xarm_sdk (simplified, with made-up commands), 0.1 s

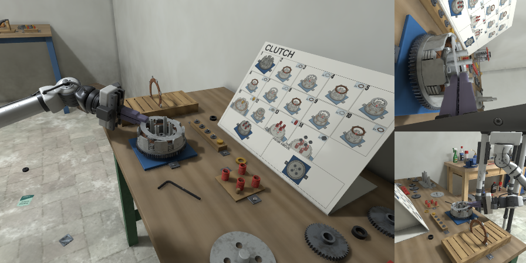R 575 -154 80, 4 -98 -21, 1 -21 98, 1. Base. Camera 71 -459 392, 83 25 -51, 31 -95 5
arm.set_servo_cartesian([575.4, -153.9, 80.0, 102.2, 0.3, 2.2])
arm.set_gripper_position(8)
base.move(0.0, 0.0, 0.0)

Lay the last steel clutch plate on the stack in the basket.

arm.set_servo_cartesian([575.3, -154.0, 79.7, 101.6, 0.0, 2.2])
arm.set_gripper_position(93)
